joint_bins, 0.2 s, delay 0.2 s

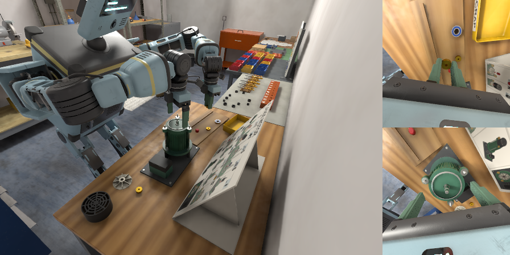R joints 131 12 -87 86 -78 96 -166, 499 -4 194, 0 0 -100, 87 -49 0, 106. L joints 145 47 -118 102 -74 78 107, 518 268 125, 0 -1 -100, 85 -53 0, 22. Torso joints 380. Base. Camera 821 -518 579, -37 73 -58, 88 47 4

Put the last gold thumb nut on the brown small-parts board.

128 128 128 128 128 128 128 246 117 127 126 126 119 118 125 37 128 128 128 128
